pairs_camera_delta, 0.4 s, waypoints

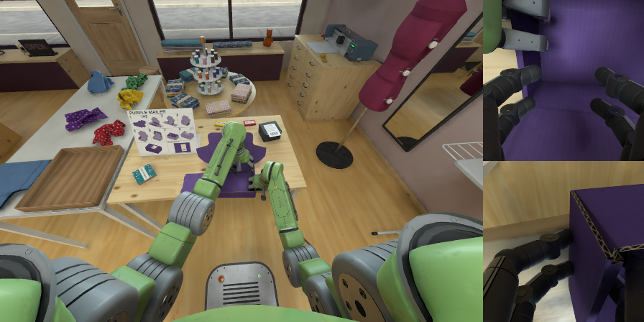R 81 133 849, -16 36 92, -99 -9 -14, 2, tips 18 4 141, 18 22 145, -18 24 145, -18 5 141. L 4 41 797, 13 57 81, -99 9 10, 51, tips 18 38 147, 18 -30 146, -18 -38 146, -18 38 147. Base. Camera 778, 0 -61 -79

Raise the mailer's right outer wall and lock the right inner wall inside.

R: position x=-1 y=-2 z=+1 rotation rx=-0.1 ry=-1.9 rz=-2.5 grip=-2 thumb thumb_x=+1 thumb_y=+21 thumb_z=-16 index index_x=+0 index_y=-36 index_z=-20 middle middle_x=+0 middle_y=-41 middle_z=-24 ring ring_x=+0 ring_y=+31 ring_z=-26 | L: position x=-72 y=+13 z=-18 rotation rx=-2.0 ry=-2.8 rz=+2.0 grip=+8 thumb thumb_x=+0 thumb_y=+0 thumb_z=+0 index index_x=+0 index_y=-8 index_z=+0 middle middle_x=+0 middle_y=+0 middle_z=+0 ring ring_x=+0 ring_y=+0 ring_z=+0 | base forward=+0 left=+0 turn_left=+0.0
